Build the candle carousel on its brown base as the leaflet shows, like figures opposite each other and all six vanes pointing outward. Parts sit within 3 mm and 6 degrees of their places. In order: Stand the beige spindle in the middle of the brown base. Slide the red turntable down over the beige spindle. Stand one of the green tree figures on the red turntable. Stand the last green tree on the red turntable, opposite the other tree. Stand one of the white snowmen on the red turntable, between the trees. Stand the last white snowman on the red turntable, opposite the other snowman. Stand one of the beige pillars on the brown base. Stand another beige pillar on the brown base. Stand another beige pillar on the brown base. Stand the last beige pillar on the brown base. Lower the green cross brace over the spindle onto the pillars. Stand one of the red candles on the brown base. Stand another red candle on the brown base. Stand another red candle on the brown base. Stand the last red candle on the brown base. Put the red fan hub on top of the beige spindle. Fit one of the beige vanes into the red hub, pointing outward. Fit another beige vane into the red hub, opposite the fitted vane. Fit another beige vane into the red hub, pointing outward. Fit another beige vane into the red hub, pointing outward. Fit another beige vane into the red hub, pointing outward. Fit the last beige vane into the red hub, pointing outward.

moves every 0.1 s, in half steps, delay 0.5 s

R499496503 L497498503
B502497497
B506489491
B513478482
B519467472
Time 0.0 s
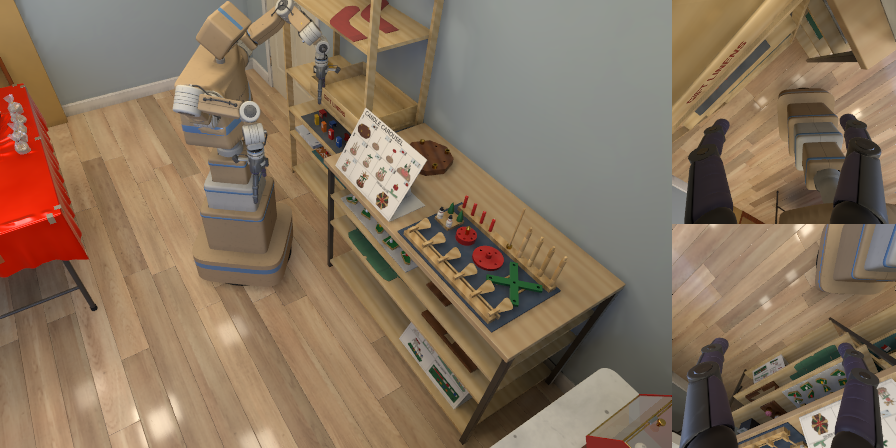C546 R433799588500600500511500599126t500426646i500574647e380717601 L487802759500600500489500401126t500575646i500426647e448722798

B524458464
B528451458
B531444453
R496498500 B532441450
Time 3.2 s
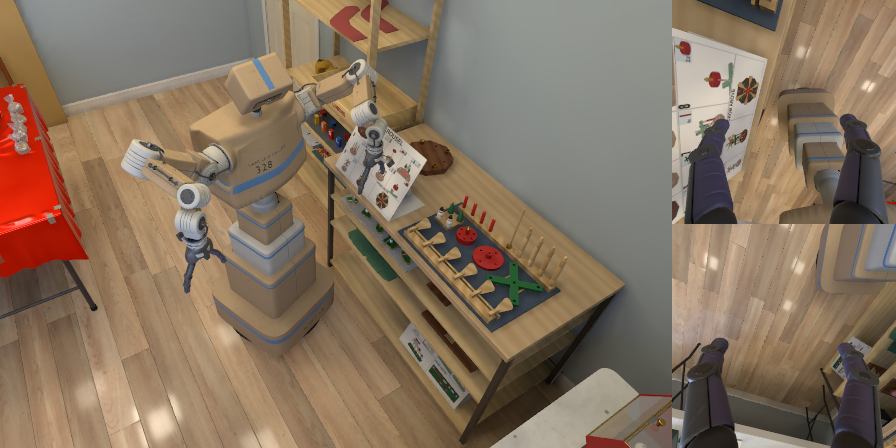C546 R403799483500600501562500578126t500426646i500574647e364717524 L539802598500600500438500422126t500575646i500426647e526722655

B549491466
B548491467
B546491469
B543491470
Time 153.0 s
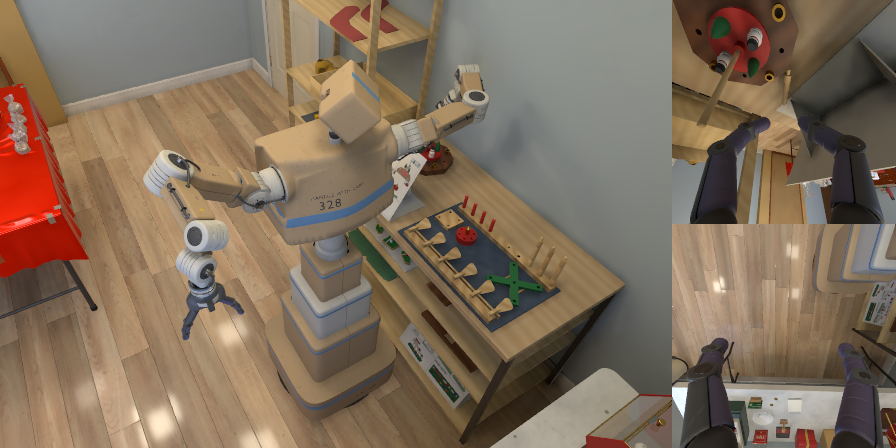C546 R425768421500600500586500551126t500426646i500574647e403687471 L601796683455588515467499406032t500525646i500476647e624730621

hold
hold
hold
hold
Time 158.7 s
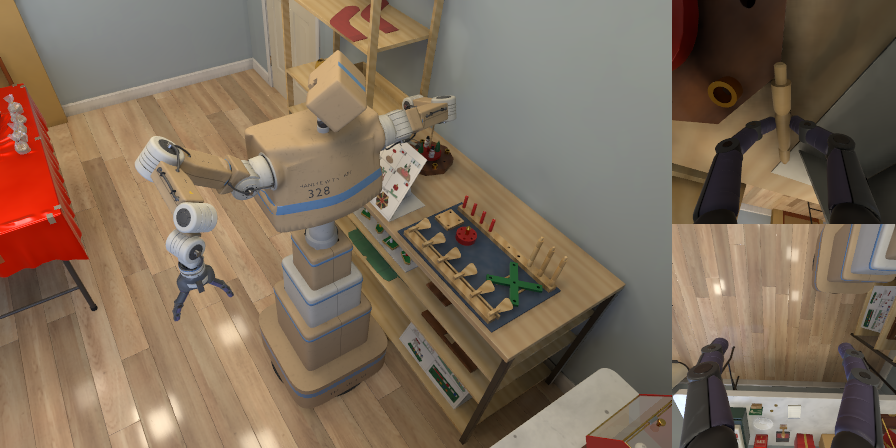C546 R416768435500600500586500551126t500426646i500574647e394687484 L574846690488599506457500410013t500514646i500484647e604749645

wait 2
Lt500502500i500499500
Lt500502500
L498500500
L498502500
hold
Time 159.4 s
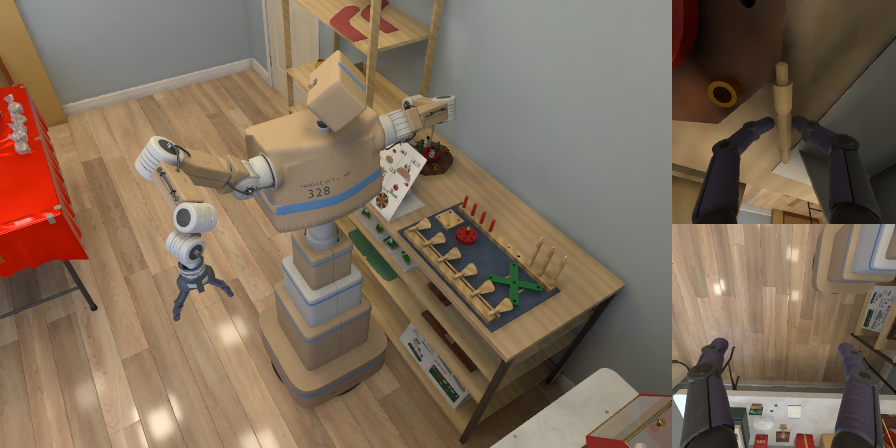C546 R416768435500600500586500551126t500426646i500574647e394687484 L574846690488599506457500410020t500518646i500481647e604749645

L500500500
hold
hold
hold
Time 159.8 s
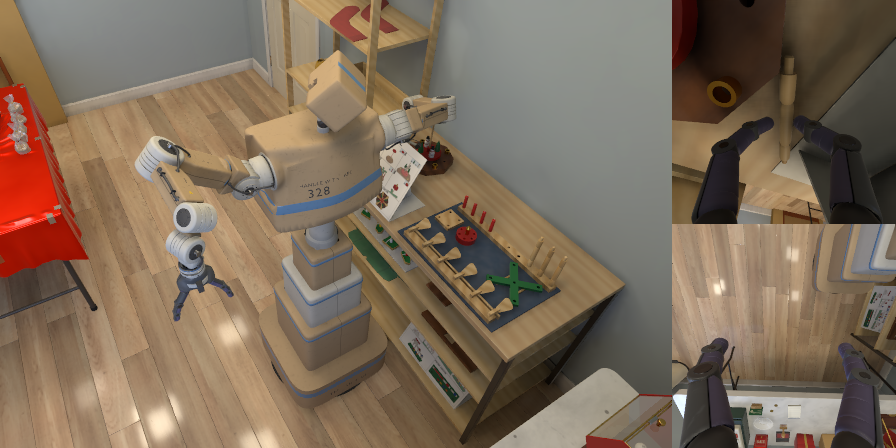C546 R416768435500600500586500551126t500426646i500574647e394687484 L574846690488599506457500410023t500520646i500480647e604749645

Lt500495500i500505500
hold
Lt500495500i500505500
Lt500495500i500506500
Lt500495500i500505500
Lt500495500i500506500
Lt500495500i500506500
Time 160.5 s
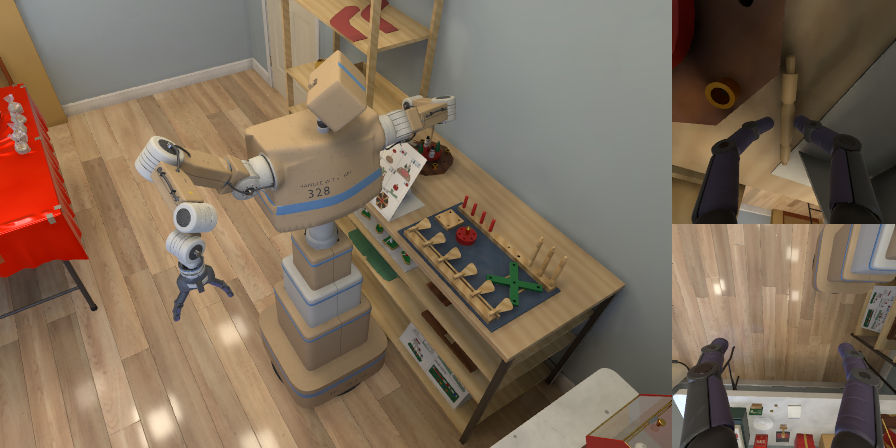C546 R416768435500600500586500551126t500426646i500574647e394687484 L574846690488599506457500410021t500519646i500481647e604749645

Lt500495500i500506500
Lt500499500i500502499
Lt500496498i500507497
Lt500496498
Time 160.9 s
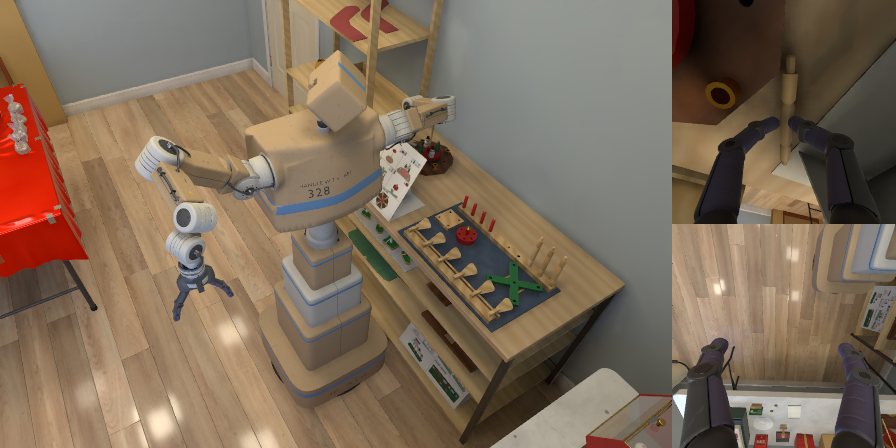C546 R416768435500600500586500551126t500426646i500574647e394687484 L574846690488599506457500410008t500512646i500488647e604749645

Lt500493497i500511496
Lt500496499i500505498
Lt500498499i500503498
Lt500506500i500495500
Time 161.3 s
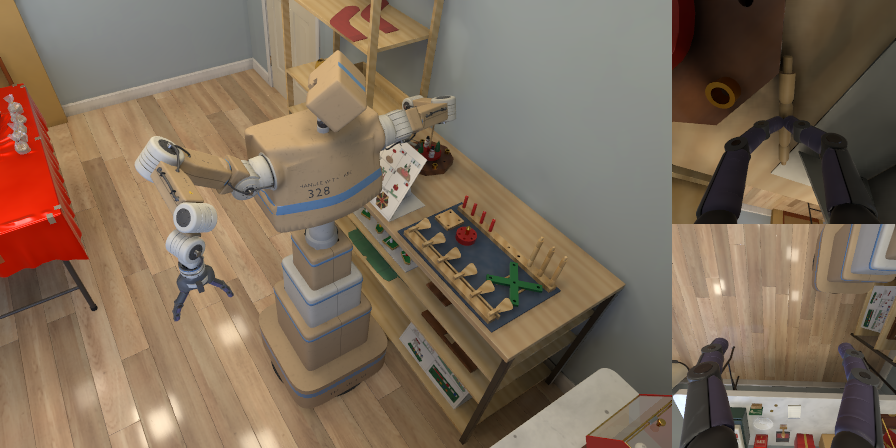C546 R416768435500600500586500551126t500426646i500574647e394687484 L574846690488599506457500410000t500507646i500493647e604749645

Lt500514500i500486500
Lt500516500i500484500
hold
Lt500505500
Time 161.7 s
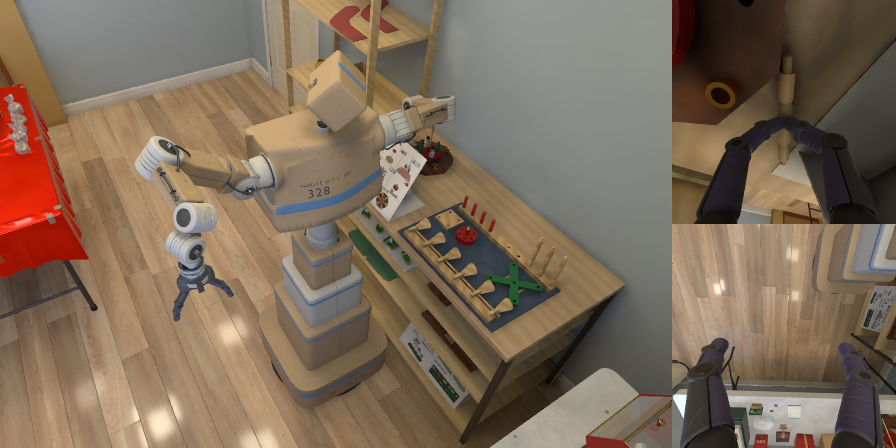C546 R416768435500600500586500551126t500426646i500574647e394687484 L574846690488599506457500410000t500507646i500494646e604749645

hold
hold
hold
hold
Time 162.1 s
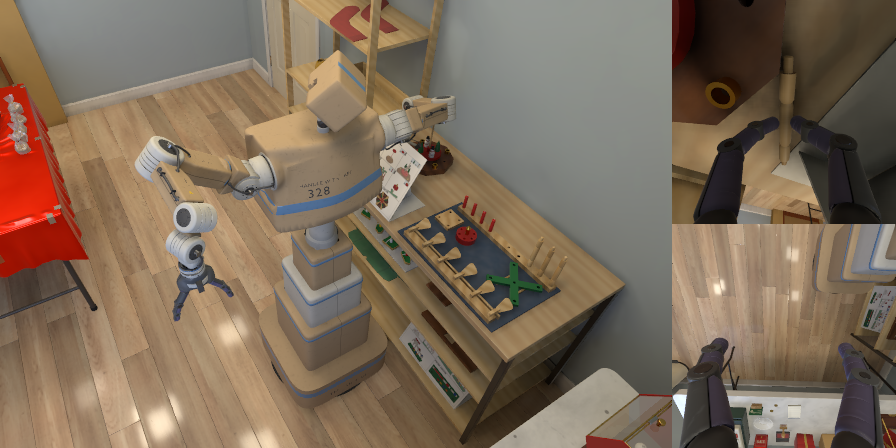C546 R416768435500600500586500551126t500426646i500574647e394687484 L574846690488599506457500410018t500519646i500484646e604749645

L498498500500502500500
L498498498500506500500
L498498498500508500500
L496496498500510500500
L496500500500508500500
L498508500
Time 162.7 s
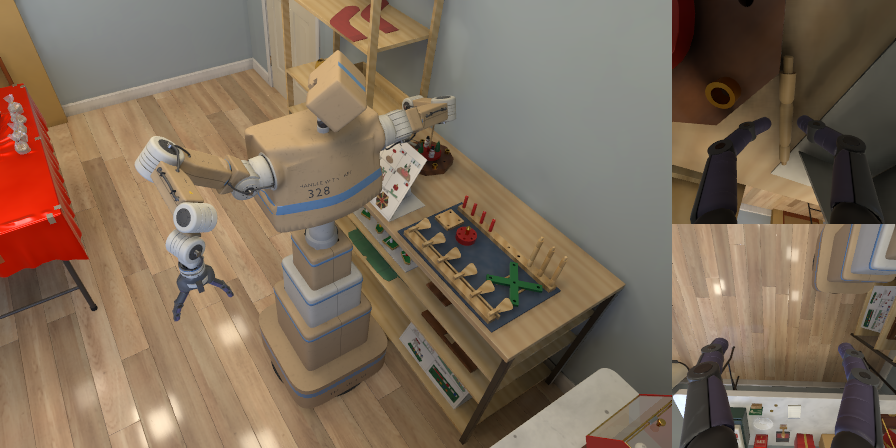C546 R416768435500600500586500551126t500426646i500574647e394687484 L574846690488599506457500410030t500524646i500477646e604749645

L500514500
L500514500
L500512500
L498510500
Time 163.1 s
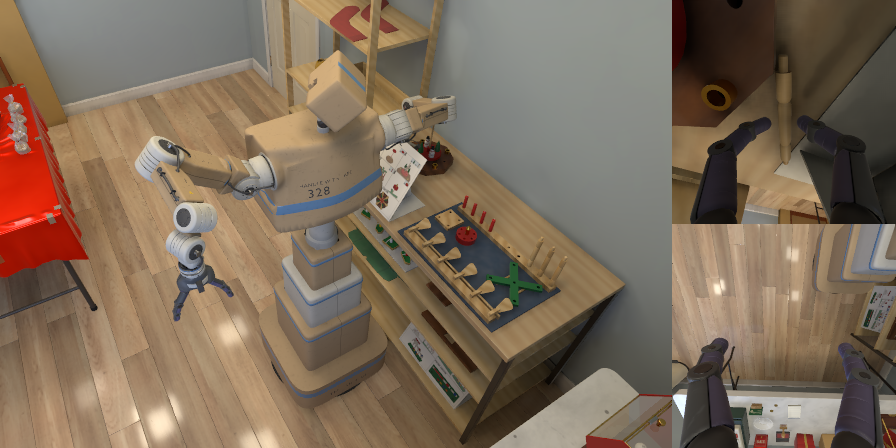C546 R416768435500600500586500551126t500426646i500574647e394687484 L573846689488599506452500412030t500524646i500477646e605749645

hold
hold
hold
hold
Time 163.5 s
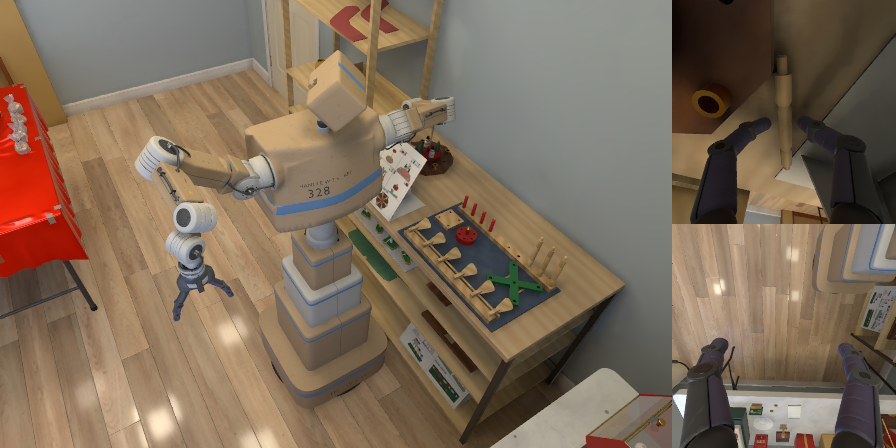C546 R416768435500600500586500551126t500426646i500574647e394687484 L573849689488599506451500413030t500524646i500477646e604750646

L500500500t500496500i500504500
hold
Lt500495500
Lt500495500i500504500
Lt500495500i500504500
Lt500495500
Lt500495500i500504500
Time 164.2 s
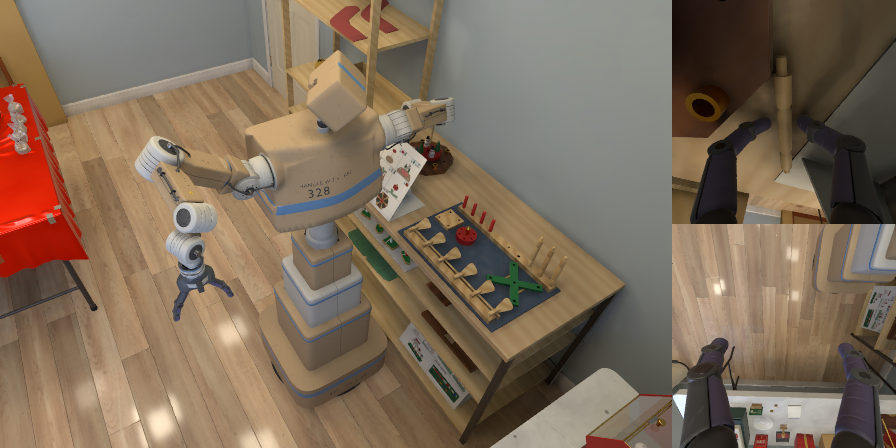C546 R416768435500600500586500551126t500426646i500574647e394687484 L573850689488599506451500413029t500523646i500478646e604751646

Lt500495500i500504500
Lt500497499i500504499
Lt500491496i500513495
Lt500486493i500521490
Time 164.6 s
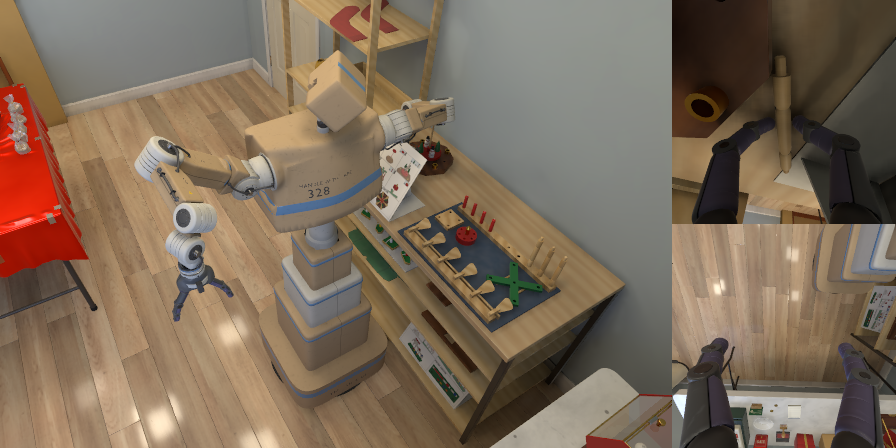C546 R416768435500600500586500551126t500426646i500574647e394687484 L573850689488599506451500413018t500518646i500482646e604751646

Lt500485493i500523489
Lt500485493i500523489
hold
hold
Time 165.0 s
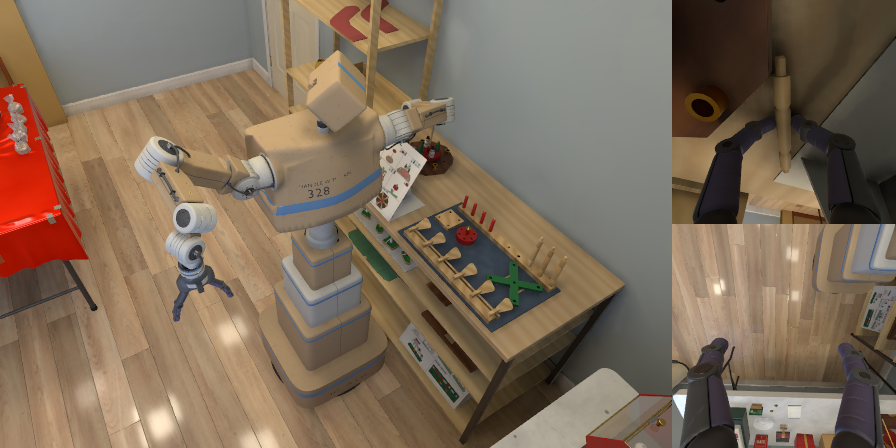C546 R416768435500600500586500551126t500426646i500574647e394687484 L573850689488599506451500413015t500515647i500484647e604751646

L498494500
L498488500
L498476498
L498464496t500490496i500516493
L496452494t500494498i500511496
L496440494
L498426496t500493498i500512496
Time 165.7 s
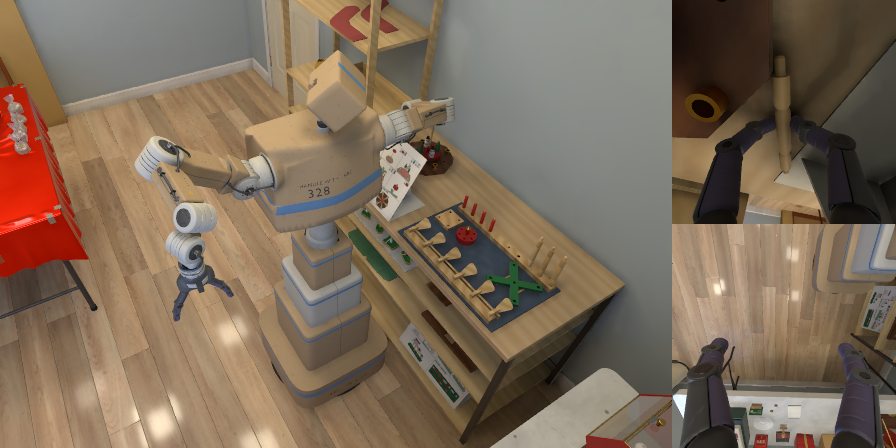C546 R416768435500600500586500551126t500426646i500574647e394687484 L573850689488599506451500413012t500514645i500485646e604751646

L502414496500498500500t500490496i500514494
L512410492500490500500t500489495i500516493
L524416486498484500500t500487494i500519492
L544446477498472500500t500486494i500521491
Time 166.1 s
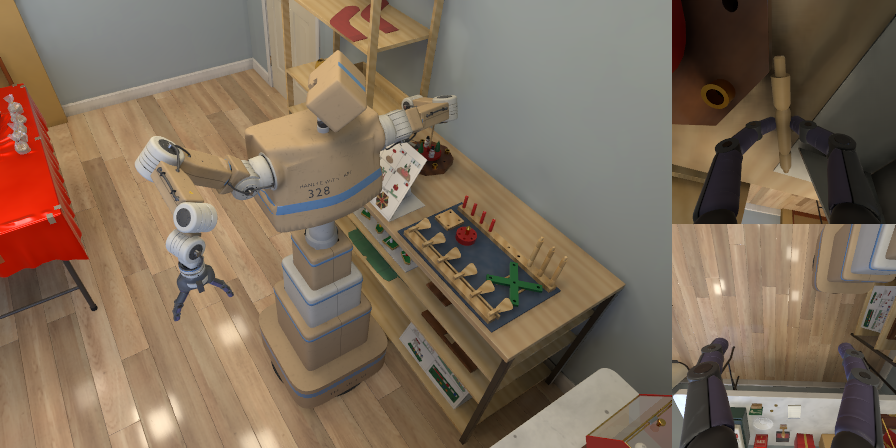C546 R416768435500600500586500551126t500426646i500574647e394687484 L573844688488599507451500413012t500514646i500485646e606747645

L562482469498462500500t500485493i500523489
L581514461498450500500t500487494i500520491
L593532455498442500500t500486494i500522490
L599538451500438500500t500485493i500523489
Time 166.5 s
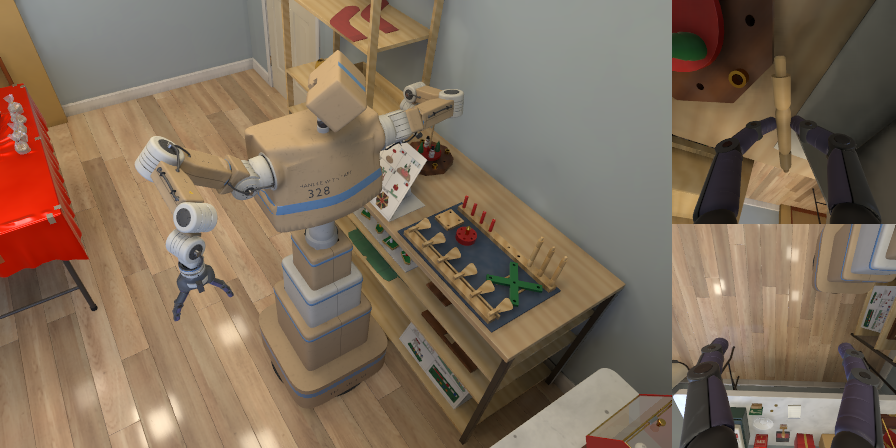C546 R416768435500600500586500551126t500426646i500574647e394687484 L574827687488599507454501411012t500514646i500485646e610740641

L605538448500436500500e512466476
L601538450500436500500
L601540451500436498500
L599544449502436498500
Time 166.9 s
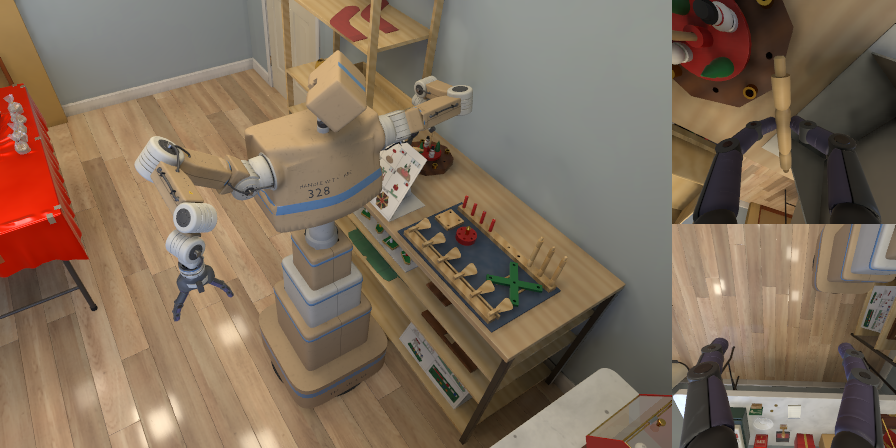C546 R416768435500600500586500551126t500426646i500574647e394687484 L586822681487599503478500403012t500514645i500485646e615733634

L599546451502438498500
L595544453500440500500
L591544455500442500500
L577538461502450498500
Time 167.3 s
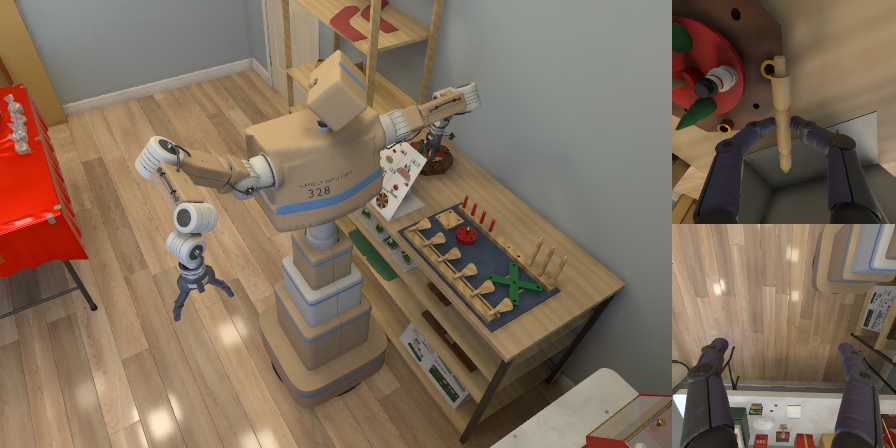C546 R416768435500600500586500551126t500426646i500574647e394686484 L607831670487599497522500402012t500514645i500485646e618727630

L558530471502462498500
L534518483500476498500
L516510492500488498500t500488495i500520491
L506502496t500489496i500518493
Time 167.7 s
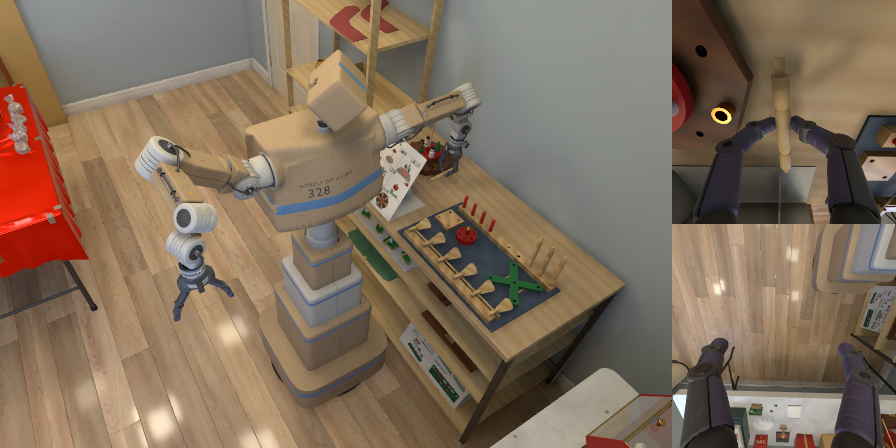C546 R416768435500600500586500551126t500426646i500574647e394686484 L627840660489599491561500421012t500514645i500485646e617730631

L502500498502498498500t500494498i500511496
hold
hold
Li500510496
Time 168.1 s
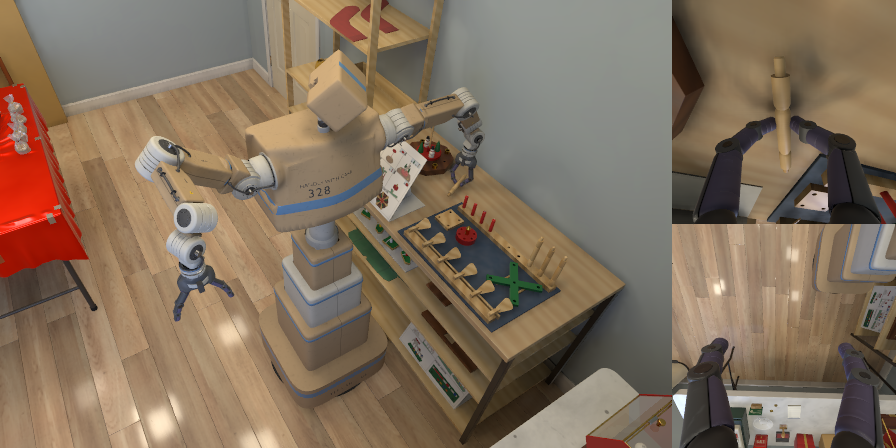C546 R417768435500600500586500551126t500426646i500574647e394686484 L641847653492599489581500442012t500514645i500485646e616736632

hold
hold
hold
hold
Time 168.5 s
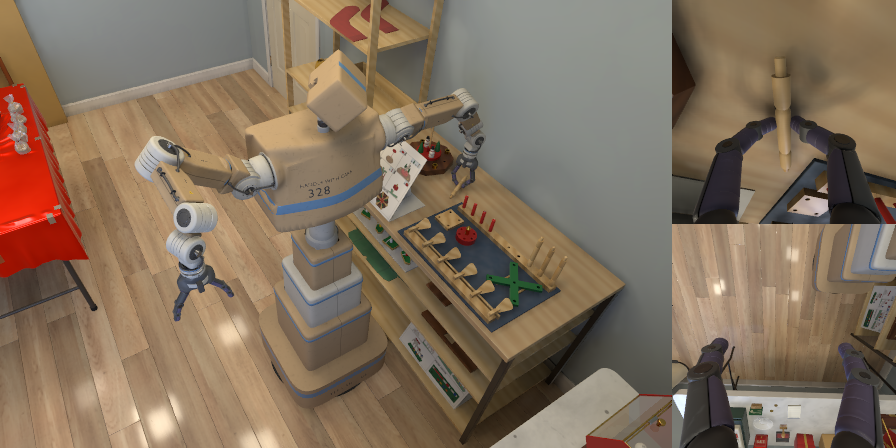C546 R416768435500600500586500551126t500426646i500574647e394686484 L642848653493599490583500444013t500514646i500485646e616736632

L498500502498500500500
L498502502496500502500
L498504500494500502500
L498504500496500502500
hold
L498502502498500500500
L498500502
